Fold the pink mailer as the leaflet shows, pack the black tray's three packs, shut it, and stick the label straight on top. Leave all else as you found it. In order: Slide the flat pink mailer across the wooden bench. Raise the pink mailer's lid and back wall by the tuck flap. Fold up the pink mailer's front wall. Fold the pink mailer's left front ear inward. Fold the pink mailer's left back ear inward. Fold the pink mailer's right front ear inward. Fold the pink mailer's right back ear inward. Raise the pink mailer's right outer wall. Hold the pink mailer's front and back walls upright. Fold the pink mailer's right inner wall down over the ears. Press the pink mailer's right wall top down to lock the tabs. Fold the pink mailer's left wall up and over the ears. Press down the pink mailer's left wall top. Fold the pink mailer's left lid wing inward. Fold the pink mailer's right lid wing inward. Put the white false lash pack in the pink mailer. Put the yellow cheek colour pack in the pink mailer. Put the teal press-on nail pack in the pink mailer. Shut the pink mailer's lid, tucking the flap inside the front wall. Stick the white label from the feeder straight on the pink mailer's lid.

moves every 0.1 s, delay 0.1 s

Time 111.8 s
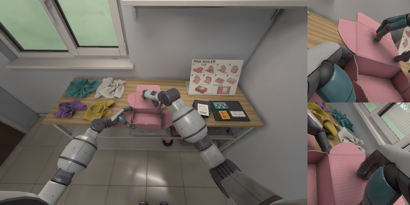C550 R492658386494593535421474556078t521509653i530608654m506608654e579646266 L462680361588547499498502400119t521515649i532364648m508366652e390645224 E501550

R501478467t500509500i500491500m500491500e506506483
R509474459499498501500t500511500i500490500m500489500e515505478
R519476461499496502500t500511500i500489500m500489500
R534482470498493504500t500510500i500489500m500489500
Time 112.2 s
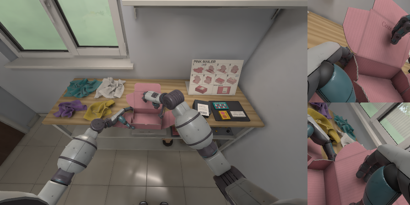C550 R494650373493593535420474554057t521519653i530597654m506597655e583648260 L462679361588547499498502400119t521515650i532364648m508366652e390645225 E501550

R545489478498491506500t500509500i500489500m500489500
R551493483497489507500t500509500i500496500m500495500
R552494483497489507500t500502500i500496500m500495500e555478480
R553495485498490507500t500502500i500497500m500497500e550478476
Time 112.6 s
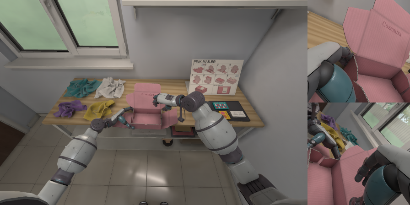C550 R512644363481593532416468544035t521530653i530586654m506587655e603643252 L462679361588547499498501400119t521515649i532364648m508366652e390645225 E501550

R553498487499492508500i500499500m500499500e544479474
R555502491500494508500t501509498i500495499m500497499e538481472 Lt497486502i497512503
R555507494500496509500t500502500i500499500m500499500e529485470
R554512497501497509500t500503500i500498500m500498500e519491470
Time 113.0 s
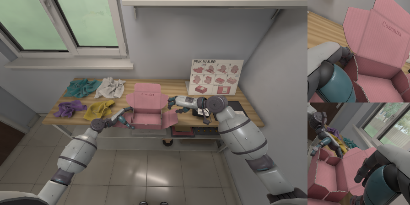C550 R534644358468590529416459535027t522535652i530582654m506583654e622634241 L462679361588547499498501400119t521515649i532365648m508366652e390645225 E501550

R551519499502499510500t500507499i500495499m500497499
R539531499503500511500t500499500i500501500m500501500
R524543500504500511500
R507551500504500510500i500504501m500502501
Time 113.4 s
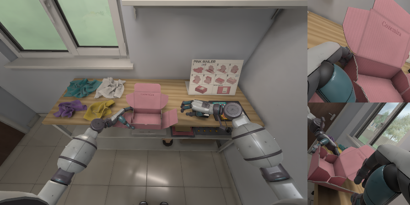C550 R552653357454583531423445532024t522537652i530581654m506582654e626633229 L462679361588547499498502400119t521515649i532365647m508366652e390645225 E501550

R496550500504500509500
R494533500
R497513501
hold
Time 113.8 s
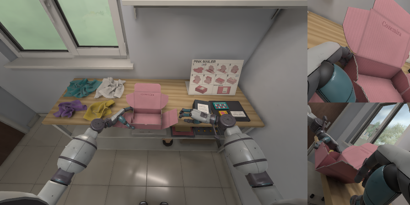C550 R551669357445576535429436529029t522533653i530583655m506583655e614642224 L462679361588547499497502400119t521515649i532365647m508366652e390645225 E501550

hold
R500501500500500500500
hold
R492503499500500501500
